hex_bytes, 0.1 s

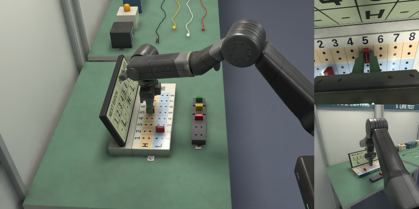R -84 894 1051, 0 100 0, 9 0 100, 11. Base. Camera 947, -4 64 77, 100 7 0

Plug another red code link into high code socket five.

800800800800800800C8C800800800
